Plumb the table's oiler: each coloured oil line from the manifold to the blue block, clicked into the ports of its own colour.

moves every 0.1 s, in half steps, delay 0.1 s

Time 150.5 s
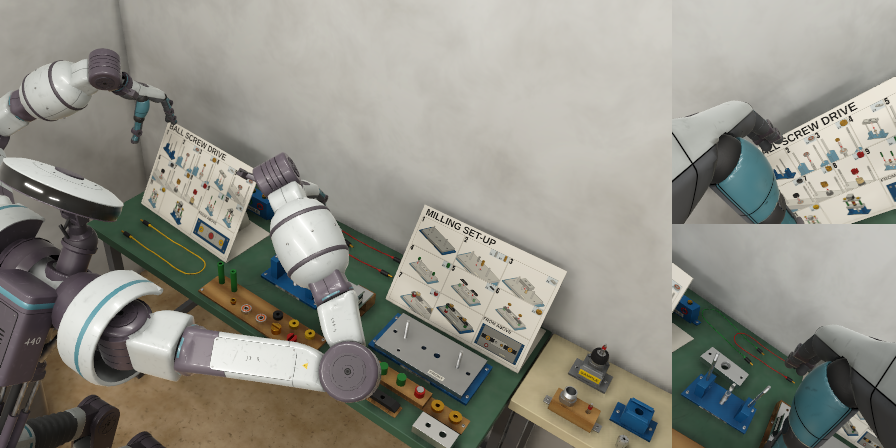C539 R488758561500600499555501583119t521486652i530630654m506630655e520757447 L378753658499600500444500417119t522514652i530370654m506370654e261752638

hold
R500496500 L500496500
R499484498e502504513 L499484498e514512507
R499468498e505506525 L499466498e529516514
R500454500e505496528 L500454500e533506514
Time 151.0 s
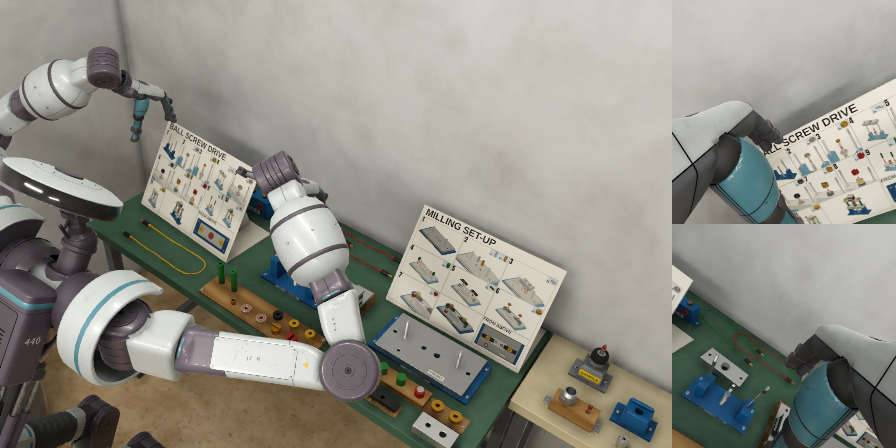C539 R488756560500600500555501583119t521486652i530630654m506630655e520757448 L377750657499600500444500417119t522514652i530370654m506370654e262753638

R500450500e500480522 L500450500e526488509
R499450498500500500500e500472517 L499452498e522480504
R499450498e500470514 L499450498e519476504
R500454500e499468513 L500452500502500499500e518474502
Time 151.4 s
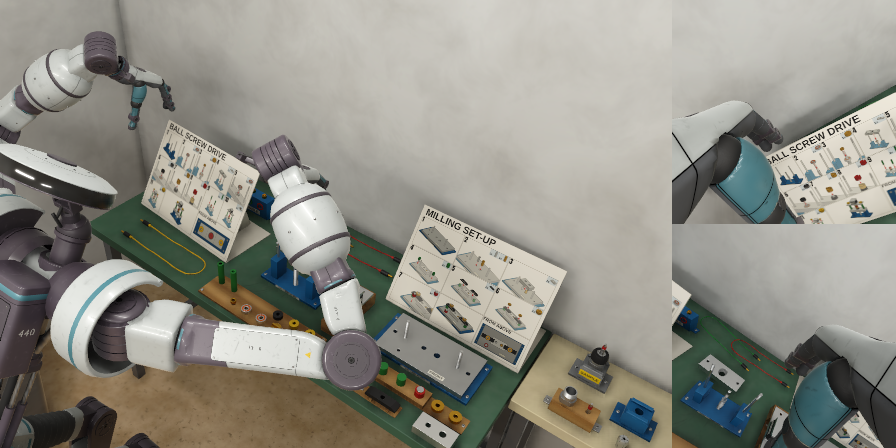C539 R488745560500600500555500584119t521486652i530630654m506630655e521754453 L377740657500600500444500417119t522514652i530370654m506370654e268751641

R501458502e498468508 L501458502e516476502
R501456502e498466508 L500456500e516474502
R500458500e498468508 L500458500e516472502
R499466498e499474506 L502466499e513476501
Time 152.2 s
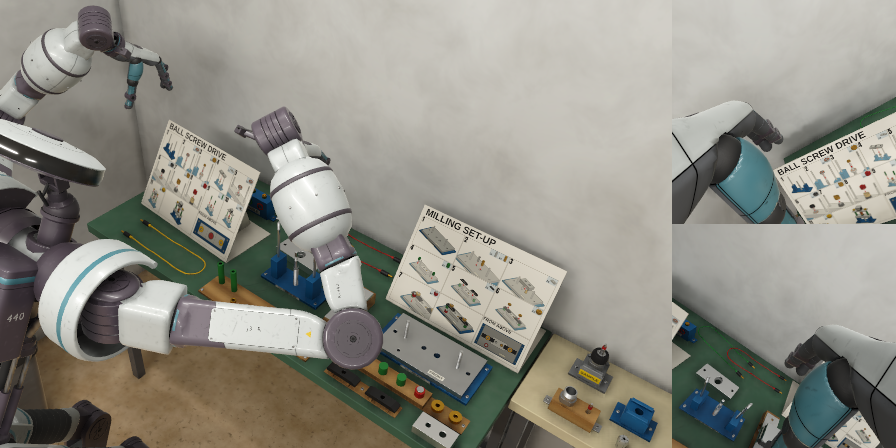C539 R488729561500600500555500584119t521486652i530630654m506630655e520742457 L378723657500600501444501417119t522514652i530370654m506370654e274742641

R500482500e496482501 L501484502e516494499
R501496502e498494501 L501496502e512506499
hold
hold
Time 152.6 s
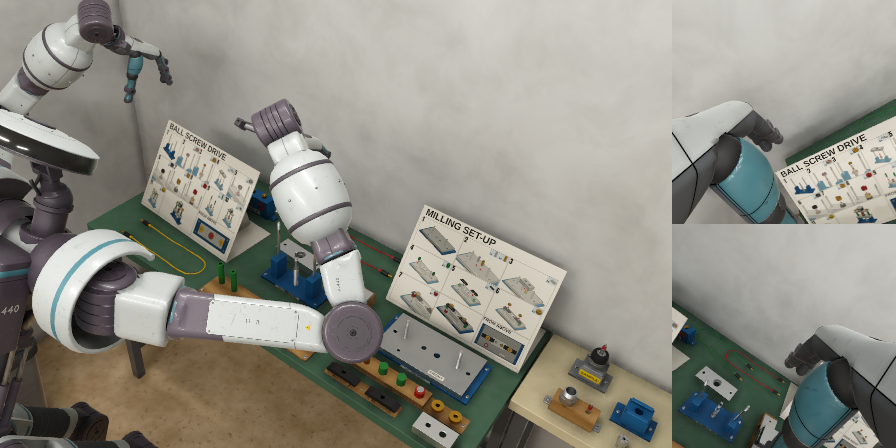C539 R488726561500600500555500584119t521486652i530630654m506630655e519737457 L378721658499600500444500417119t522514652i530370654m506370654e277740641

R500494500500500500500
L500498500
B500499500
B500495500
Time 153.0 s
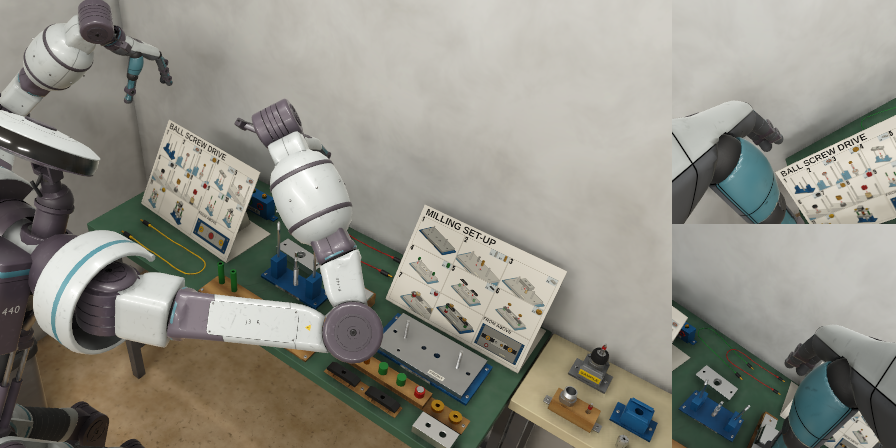C539 R488726561500600500555501584119t521486652i530630654m506630655e519738457 L378720658499600500444500417119t522514652i530370654m506370654e277741641

B500488500
B500480500
L506496494500500500500 B500473500
B500469500
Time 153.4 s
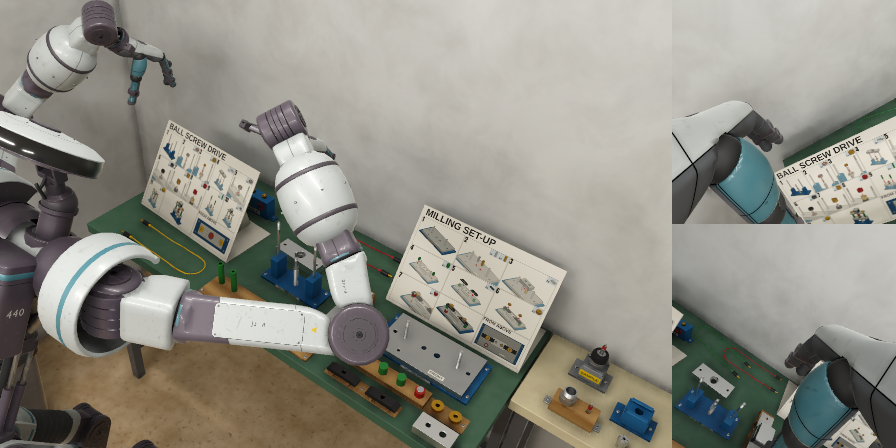C539 R492725558500600499555501584119t521486652i530630654m506630655e523738455 L382721655499600500444500417119t522514652i530370654m506370654e281741639

L505498497 B500466500
B500465499
B500465499
B500467500
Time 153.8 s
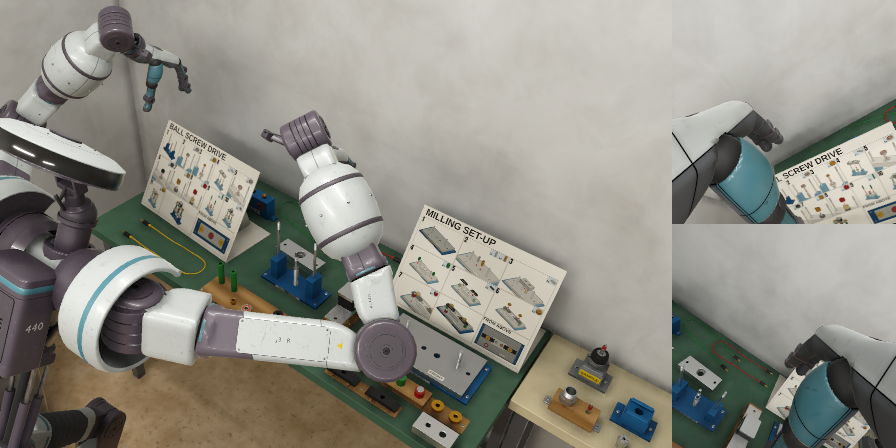C539 R505726550500600500555501583119t521486652i530630654m506630655e534738447 L394720647499600500444500417119t522514652i530370654m506370654e292741631

R500500500 B500471500
B500477500
B500483500
B500490500
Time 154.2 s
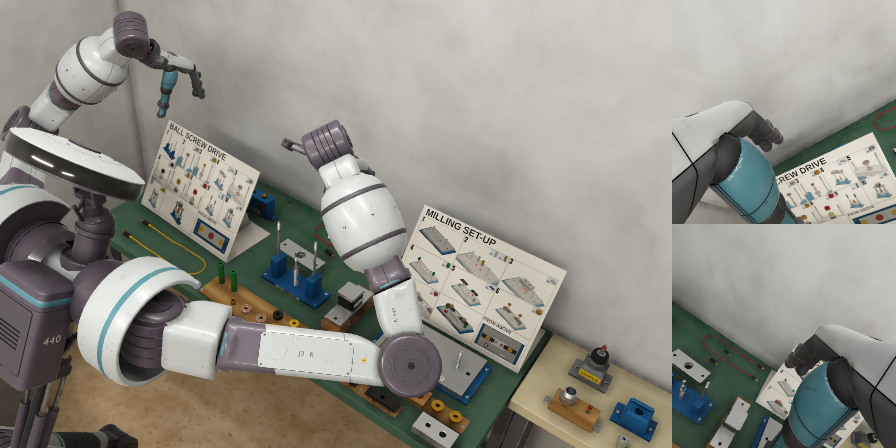C539 R515726543499600500555501583119t521486652i530630654m506630655e544738440 L405720640499600500444500417119t522514652i530370654m506370654e303741625

hold
hold
hold
hold
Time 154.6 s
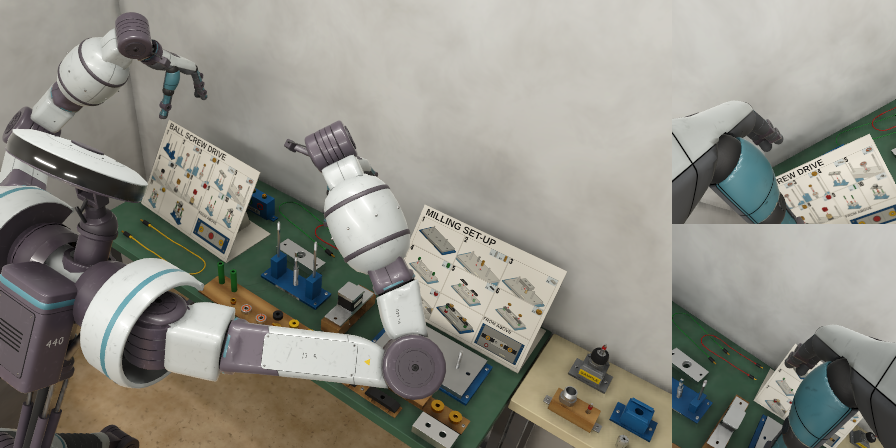C539 R515726542499600500555501583119t521486652i530630654m506630655e547738438 L405720639499600500444500417119t522514652i530370654m506370654e305741623

hold
hold
Lm500501500
Li498500500m500515501
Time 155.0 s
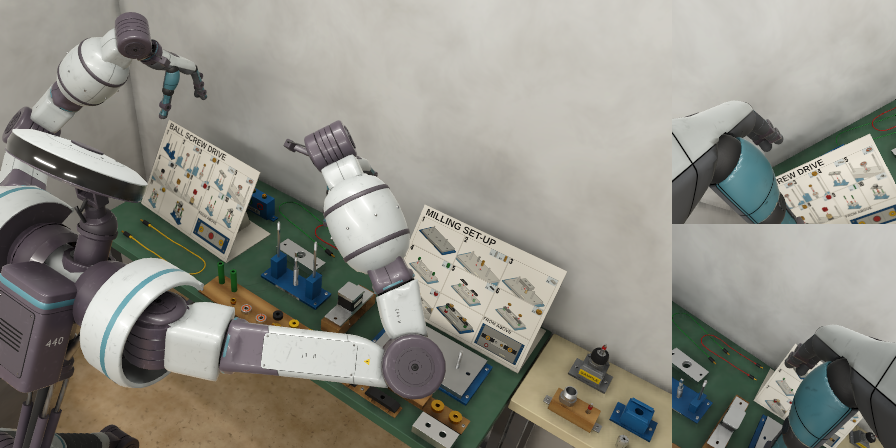C539 R516726542500600500555501583119t521486652i530630654m506630655e546738439 L405720639499600500444500417119t522514652i530370654m506370654e305741623

Li495500500m500553484
Li493500499m502569455
Li494500499m503551447
Lm502520462
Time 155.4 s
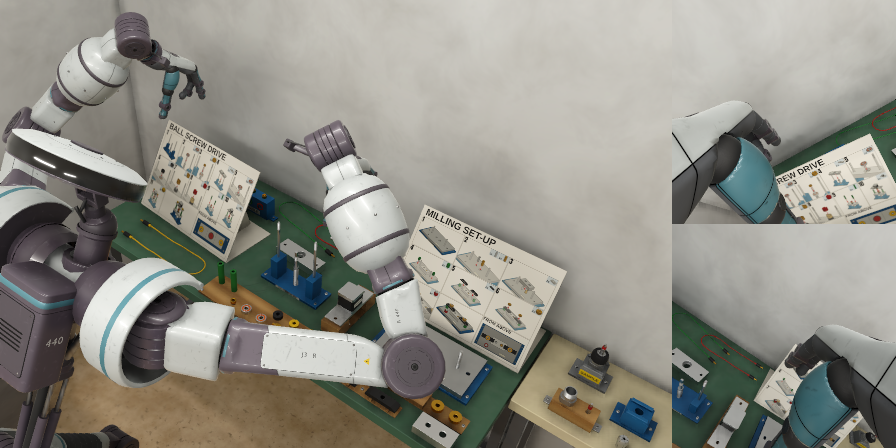C539 R515726542500600500555501583119t521486652i530630654m506630655e547738439 L405720639499600500444500417090t522514652i524371653m507436623e305741623

hold
Lm500502492
Lm500500495
hold
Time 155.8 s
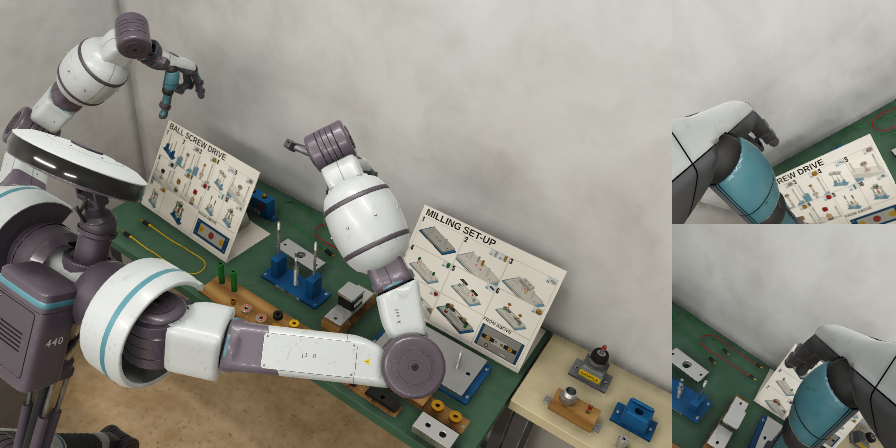C539 R515726542500600500555501583119t521486652i530630654m506630655e547738439 L405720639499600500444500417085t522514652i522371653m508446595e305741623

R496500505t500503501i500497501m500497500e501496504 L495500503t500497501i500510502
R488502518t500506501i500493501m500493500e500484507 L487500509t500493501i500514502e475494495
R474504537t500509501i500491501m500490500e502466521 L470500523t500491501i500515501e451476485
R457508558t500510500i500490500m500489500e504462545 L451500538t500490500i500512500e424468474
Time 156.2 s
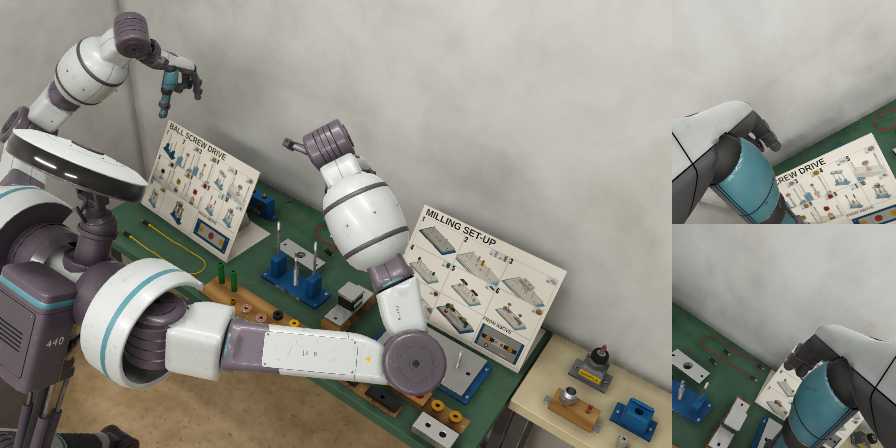C539 R514726545499600500555501583113t521491653i530623655m506625654e547737439 L404720641499600500444499417074t522508653i522383655m508445593e303740623

R445510576499502503500t500510500i500491500m500490500e503460568 L434500549t500490500i500510500e413472467
R439514588t500511500i500490500m500490500e502466588 L424500556t500490500i500510496e424486467
R437512593499502506500t500511500i500490500m500490500e497462592 L424500559t500490500i501510490e433498468
R440516594500502507500t500511500i500490500m500489500e493470597 L425500560t500490499i502510485e440502468
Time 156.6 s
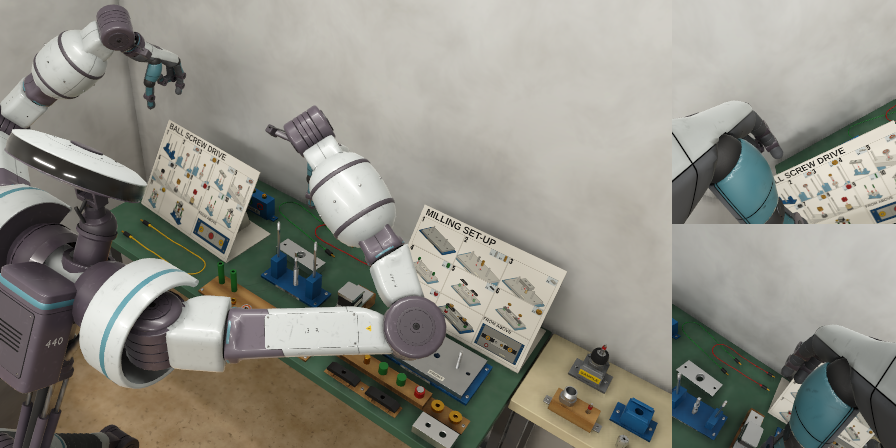C539 R502728560498600498556502583086t522505653i530611655m506611654e547729452 L390720650499600500444499417054t522496653i522398652m508445593e288735617

R441516591498504508500t500511500i500490500m500489500e488468593 L424500559t500490494i502509486e443500469
R441518591498504508500t500511500i500490500m500489500e484468591 L423500557t501489485i502508491e448498470
R441514591500506510500t500510500i500489500m500489500e479474594 L426500555t502489482i502509497
R442516593499506513500t500509500i500495500m500495500 L432500553t501492487i501506499
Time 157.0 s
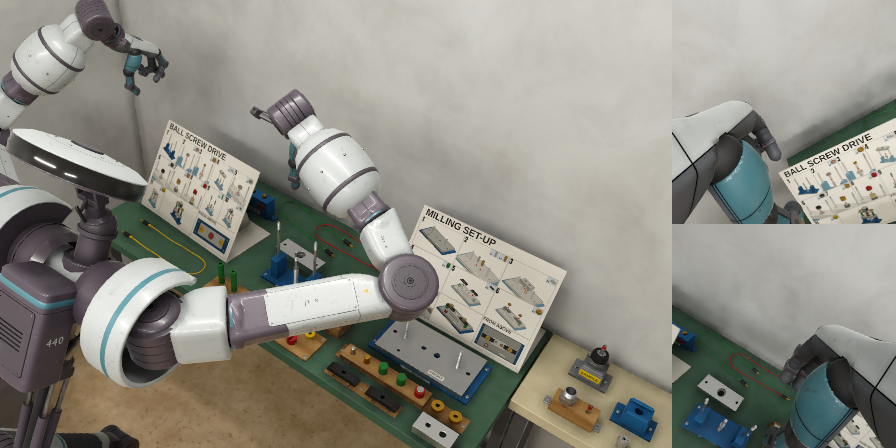C539 R490732579492600496558508581059t521519653i530597655m506597655e544722472 L374720662499600500444499417032t523481643i525411636m508445593e276735611

R443518594499506513500t500502500i500495500m500495500 L444500543t501492494i501505500
R446520595497506514500t500502500i500496500m500496500 L463500530t500491498i500504500
R446520592498508516500t500503500 L480500516t500492499
R445520590500508517500t500509498i500493498m500497499 Lt500498500i500501500
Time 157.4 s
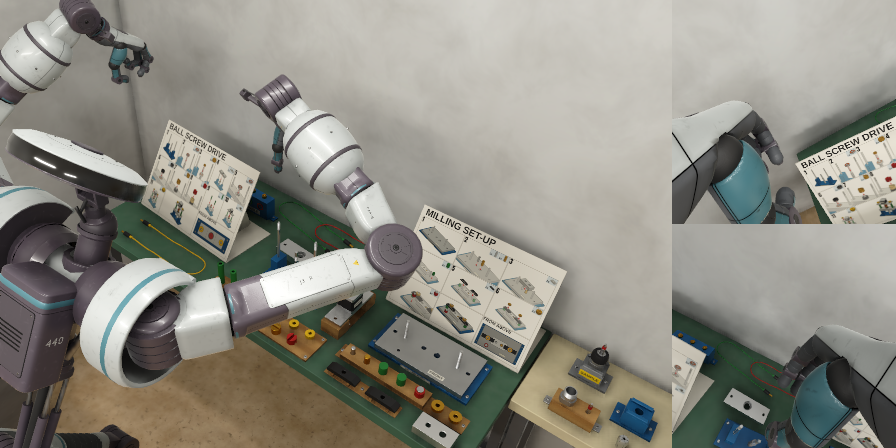C539 R477735598482598494561516578046t521524653i530590655m506590654e538721493 L364720670499600500444499417018t524470633i526418635m508445593e270735607

R445520590500508517500t500501500i500499500m500499500 Lt501497498i501507497m500500498
R446524592498508518500t500501500i500499500m500499500 Lt500502500i500500499m500501500
R446526592499508520500t500498501i500503501m500501501 L500502500t500499500i500499500
R446526592500508522500m500501500 Lt500498501m500500501
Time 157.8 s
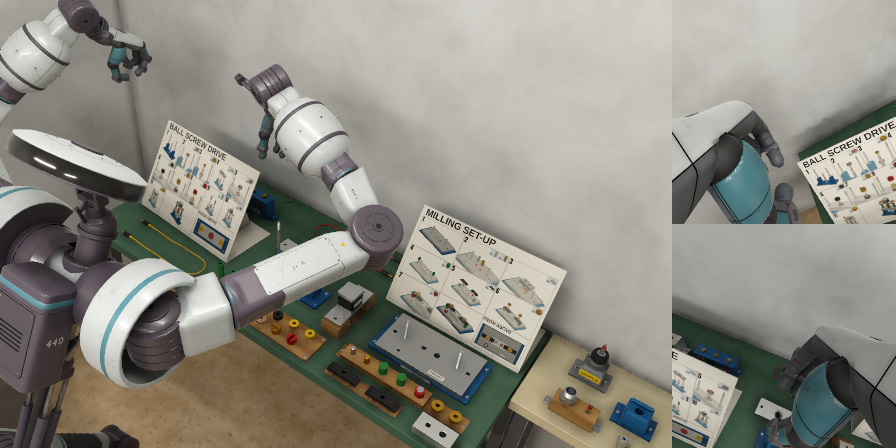C539 R465740617470595493563525574040t521528653i530588655m506589654e530723511 L364720670499600500444499417014t524468633i526420634m508446593e270735607

R448526591500508522500i500501500 Li500499501
R447528589500508522500 Lt500499500
R447532589500508522500
R446534587501508523500
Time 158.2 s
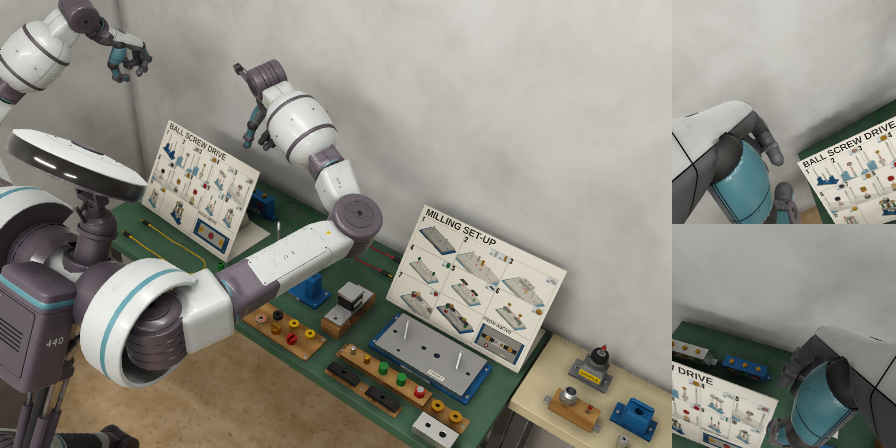C539 R453745635455589494562536570042t521527653i530589655m506590654e520728526 L363720671499600500444499417013t524465633i526419635m508446593e270735606

R447538586504508524500
R445540583503506522500
R443544580502506521500
R440548575503506519500
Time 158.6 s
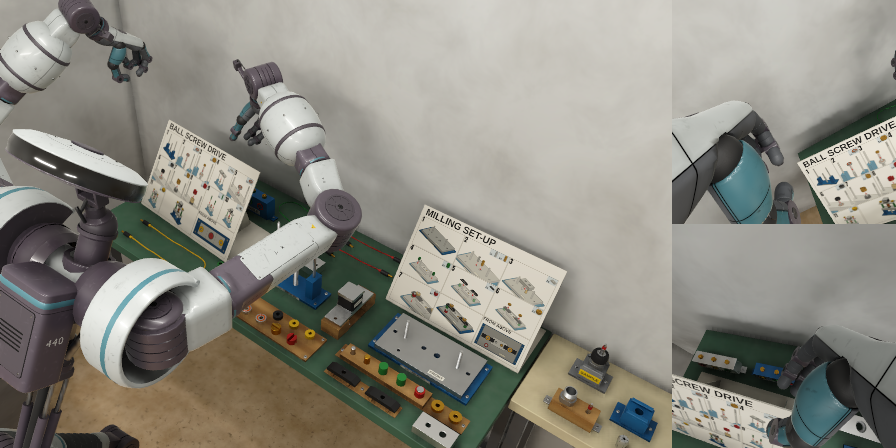C539 R441752653441581496558546567042t521527653i530589655m506590654e509734538 L364720671499600500444499417013t524465633i526419635m508446593e270735606

R438554566505504514500
R439558553504504509500
R447550536
R464538517
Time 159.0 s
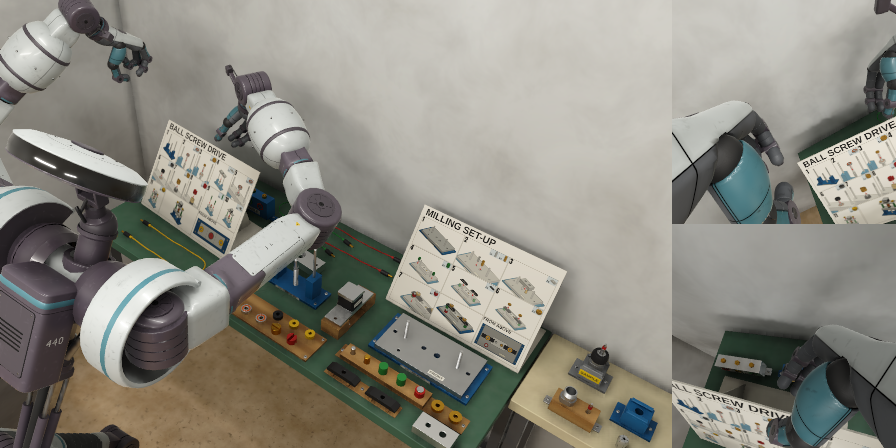C539 R428763666434575498556550566042t521527653i530589655m506590654e497741547 L363720671499600500444499417013t524465633i526419635m508446593e270735606

R480520506
hold
R500502500
hold
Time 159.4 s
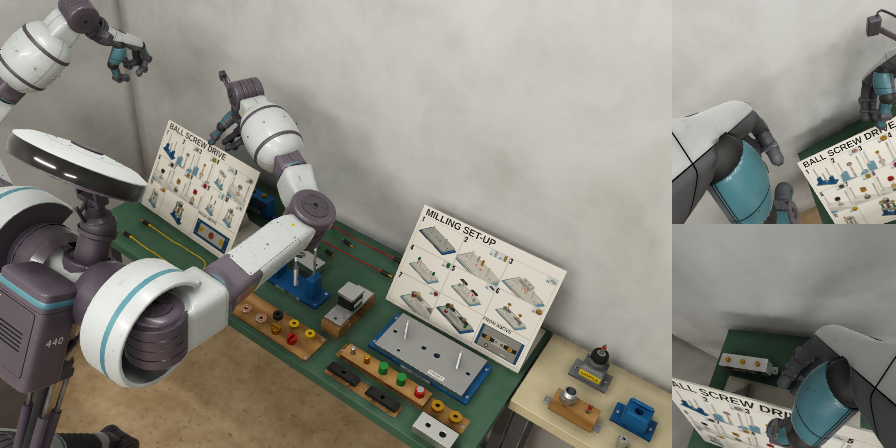C539 R424767667434575499556550566042t521527653i530589655m506590654e494744549 L363720671499600500444499417013t524465633i526419635m508446593e270735606

hold
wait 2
L498500501
hold
hold
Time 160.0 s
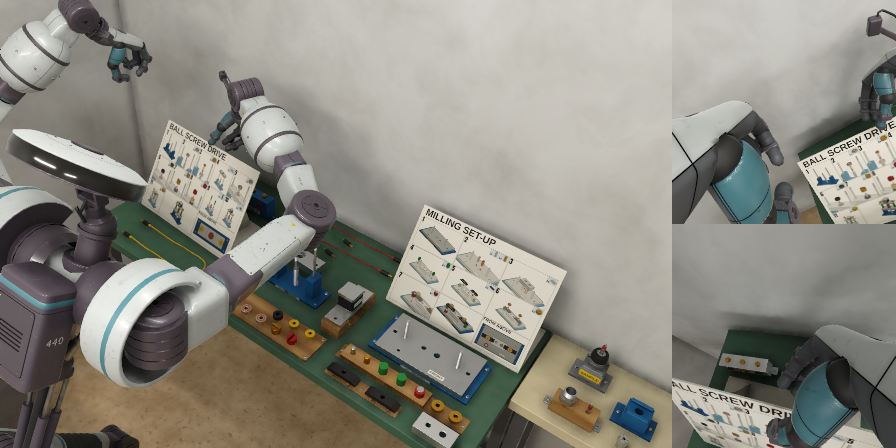C539 R424767667434575500556550566042t521527653i530589655m506590654e494744549 L363720671499600500444499417013t524465633i526419635m508446593e270735606

hold
R490510500
R478522500
R467536501
R461542503
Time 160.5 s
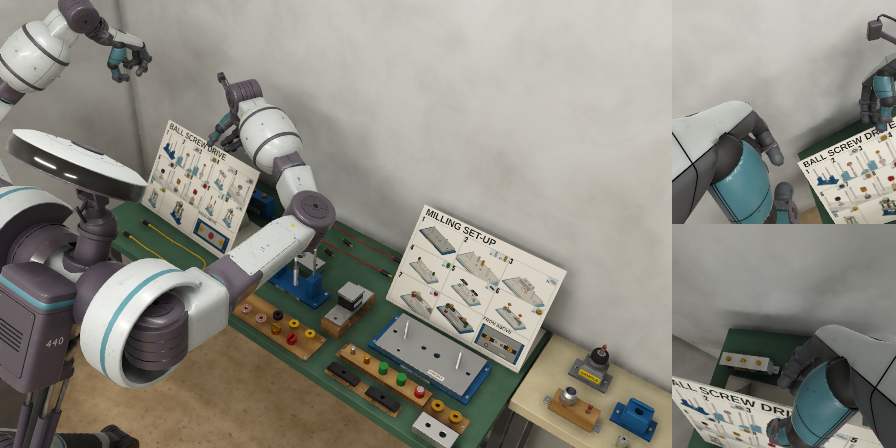C539 R422769667434575500556550566042t521527653i530589655m506590654e494745549 L363720671499600500444499417013t524465633i526419635m508446593e270735606

R462538501500502500500
R474528501
R488516501
hold
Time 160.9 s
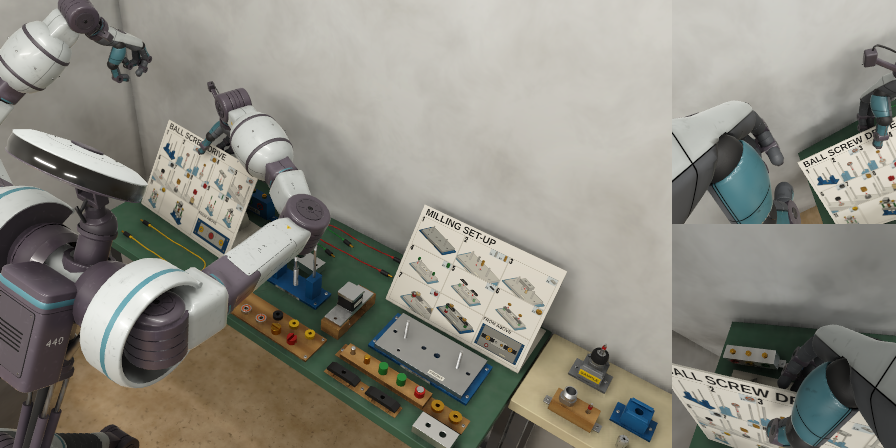C539 R415777667434575500557550566042t521527653i530589655m506590654e491749550 L363720671499600500444499417013t524465633i526419635m508446593e270735606

R500500500
hold
L500500500
hold
Rt500504500i500496500m500497500
Rt500505500i500495500m500495500
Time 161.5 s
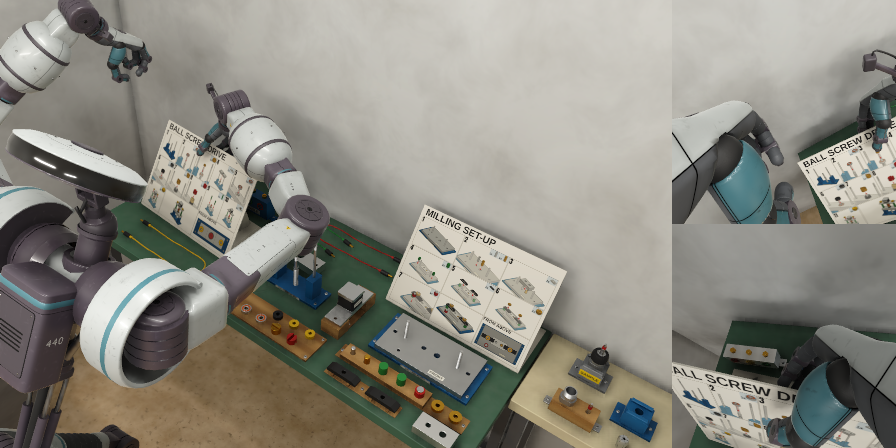C539 R414778667434575500557550566042t521527653i530589655m506590654e491749550 L363720671499600500444499417013t524465633i526419635m508446593e270735606

Rt500505500i500495500
Rt500504500i500495500m500495500
Rt500504500i500495500m500495500
Rt500504500i500495500m500495500
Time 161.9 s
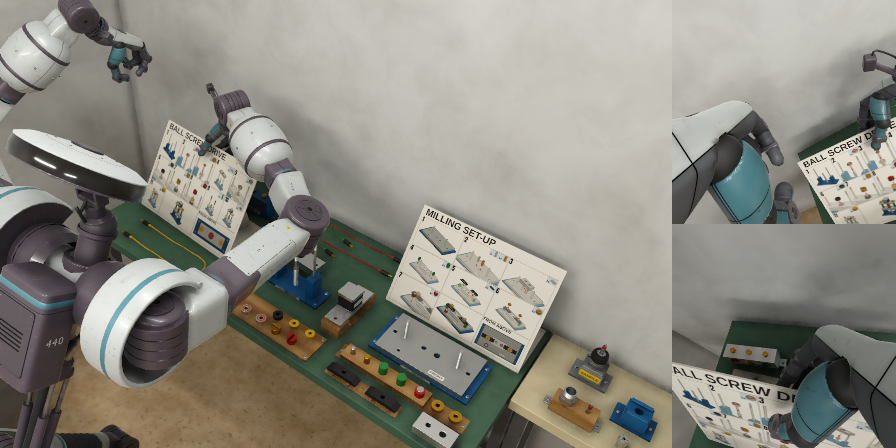C539 R414778667434575500557550566029t522533653i530582655m506583654e491749550 L363720671499600500444499417013t524465633i526419635m508446593e270735606

Rt500504500i500494500m500495500
Rt500504500i500494500m500495500
Rt500505500i500494500m500495500
Rt499505500i500494500m500495500
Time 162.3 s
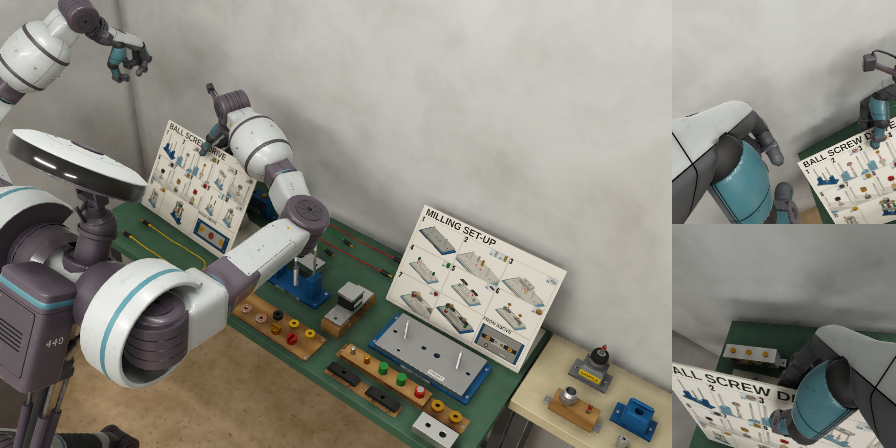C539 R414778667434575500557550566017t522538653i530575655m506577654e491749550 L363720671499600500444499417013t524465633i526419635m508446593e270735606

Rt499505500i500494500m500495500
Rt500505500i500494500m500495500
Rt500505500i500499499m500495500
Rt500505500m500495500
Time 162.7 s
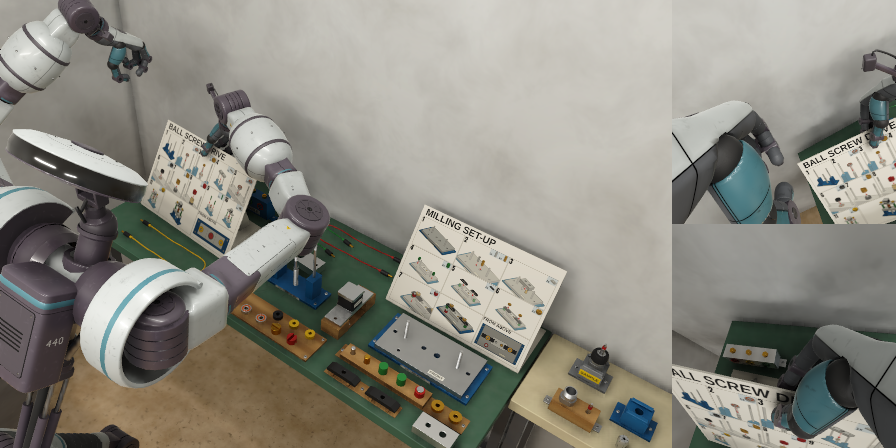C539 R414778667434575500557550566005t521544653i530569655m506570655e491749550 L363720671499600500444499417013t524465633i526419635m508446593e270735606

Rt500505500m500495500
Rm500499500
Rt502517493i500489496m500494496
Rt504533484i499478491m501488493
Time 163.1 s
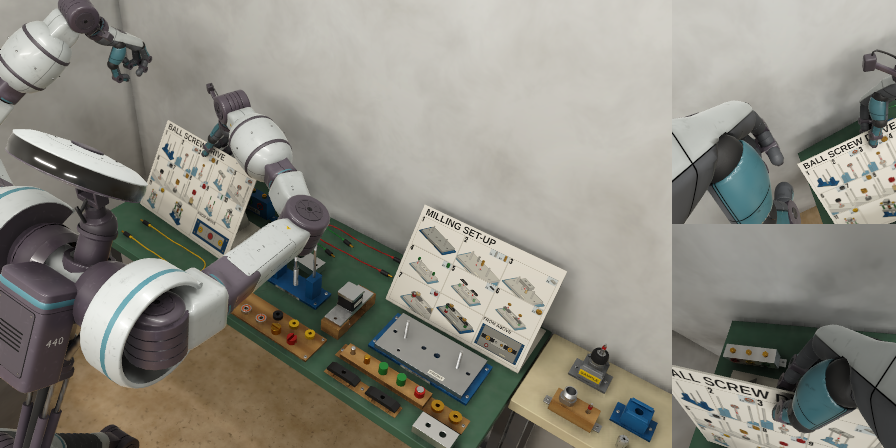C539 R414777667434575500557550566001t521548654i530569654m506568655e491749550 L363720671499600500444499417013t524465633i526419635m508446593e270735606

Rt507544475i499471485m501483490
Rt507542476i500472486
Rt507542476
hold
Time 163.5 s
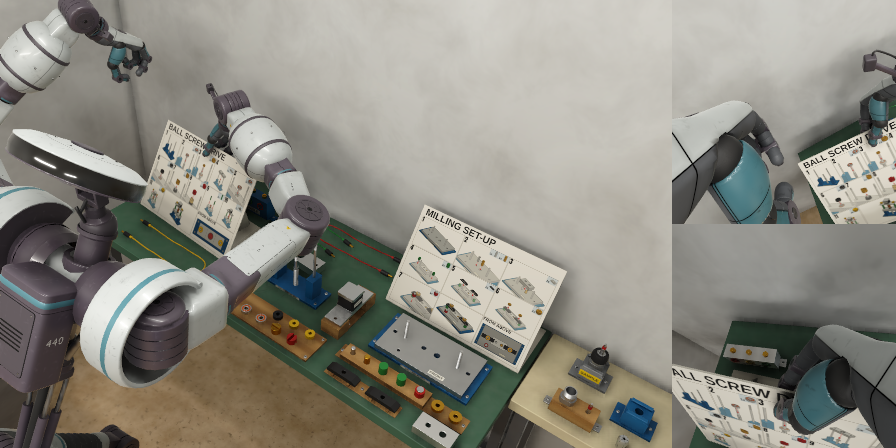C539 R414778667434575500557550566000t521551652i529567654m504568654e491749550 L363720671499600500444499417013t524465633i526419635m508446593e270735606

hold
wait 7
R499486498
R498468497
R497436492
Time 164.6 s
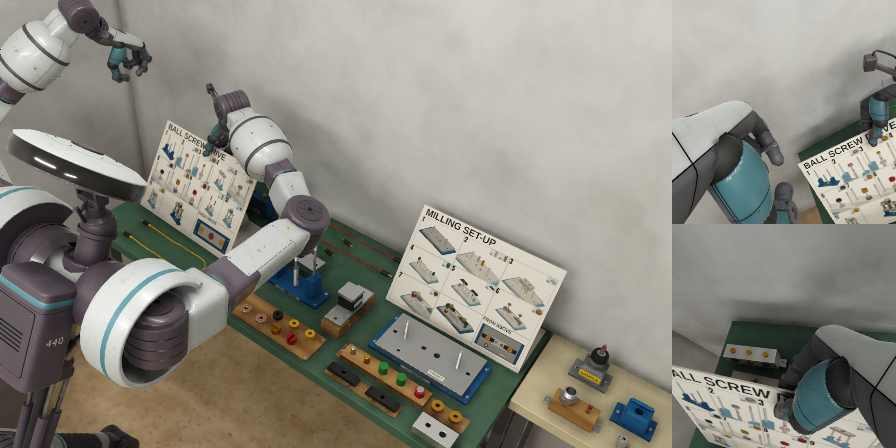C539 R414777667434575500557550566000t521551652i529567654m504568654e491749550 L363720671499600500444499417013t524465633i526419635m508446593e270735606

R495410486
R495388482
R495382475
R498382465e507446496
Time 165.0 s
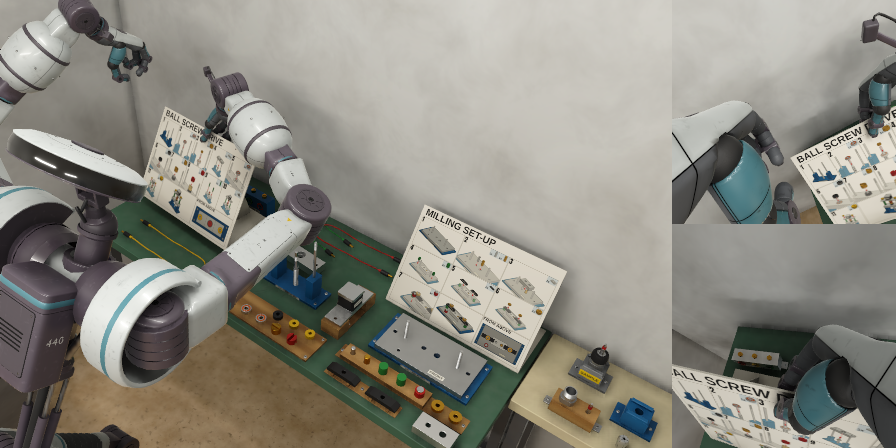C539 R413761665434575501557549566000t521551652i529567654m504567654e491740551 L363720671499600500444499417013t524465633i526419635m508446593e270735606

R504384456498502501500
R512390446498506501500t506542477m503483491
R518396437498512501500
R526406424498516501500
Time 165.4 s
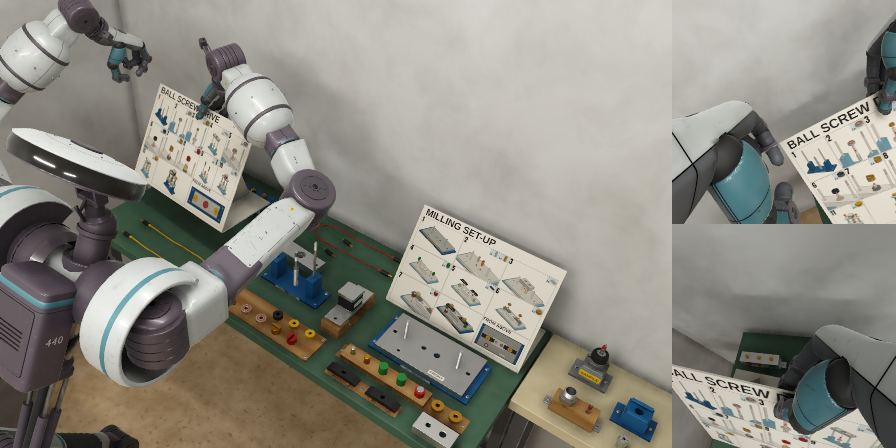C539 R414737656434575502558549564000t521551652i529567654m506568654e494728549 L363720671499600500444499417013t524465633i526419635m508446593e269735606

R536412418498520501500e554444451
R546426411498524501500e562432439
R553436406498526501500e565446432
R559448402498526501500e564466430
